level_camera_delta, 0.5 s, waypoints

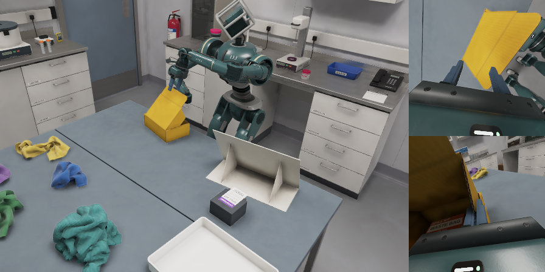R -242 927 1819, -81 10 -58, -57 6 82, 2. L -141 739 1701, -30 95 -11, 56 27 78, 60. Base. Camera 1028, 2 53 85, 100 -4 0

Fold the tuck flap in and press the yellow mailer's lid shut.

R500500500500500500501 L469521509492527483500 B500500500
